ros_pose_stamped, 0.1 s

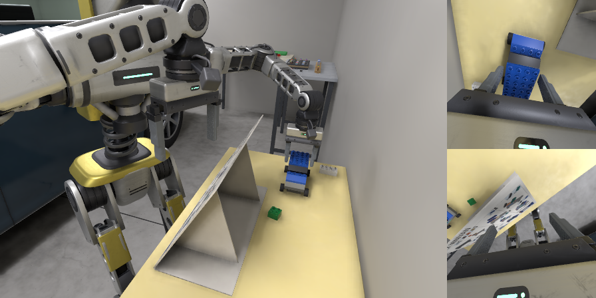R 340 -35 321, 0 0 -100, 0 -100 0, 110. L 335 437 101, 0 0 -100, -90 -44 0, 73. Base. Camera 690 -303 532, -62 64 -45, 71 70 3
right_pose: {position: {x: 0.3395, y: -0.0353, z: 0.3214}, orientation: {x: -1.000, y: 0.000, z: 0.000, w: 0.000}}
right_gripper: {position: 0.1100}
left_pose: {position: {x: 0.3350, y: 0.4368, z: 0.1012}, orientation: {x: 0.850, y: -0.528, z: 0.001, w: 0.003}}
left_gripper: {position: 0.0727}
base: {forward: 0.0000, left: 0.0000, turn_left: 0.000}

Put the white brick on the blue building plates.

right_pose: {position: {x: 0.3396, y: -0.0353, z: 0.3212}, orientation: {x: -1.000, y: 0.000, z: 0.000, w: 0.000}}
left_pose: {position: {x: 0.3357, y: 0.4380, z: 0.1132}, orientation: {x: 0.852, y: -0.524, z: 0.001, w: 0.003}}
base: {forward: -0.0002, left: 0.0001, turn_left: 0.000}
